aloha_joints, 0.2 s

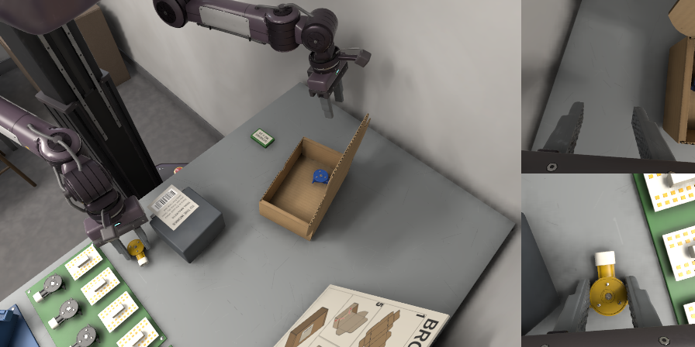R joints -39 1 -4 112 21 -55 12, 291 -259 19, 28 -15 -95, -47 -88 0, 36. L joints 3 1 1 94 11 -80 -14, 529 265 117, 30 6 -95, -3 -100 -7, 50. Torso joints 887. Base. Camera 679 -349 749, -28 46 -84, 87 50 -2
[0.057, 0.021, 0.019, 1.647, 0.192, -1.395, -0.250, 0.45, -0.683, 0.012, -0.076, 1.954, 0.368, -0.954, 0.213, 0.32, 0.887, 0.000, 0.000, 0.000]

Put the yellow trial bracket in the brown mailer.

[0.056, 0.021, 0.019, 1.647, 0.192, -1.395, -0.250, 0.45, -0.700, 0.026, -0.090, 2.011, 0.400, -0.992, 0.197, 0.00, 0.887, 0.000, 0.000, 0.000]
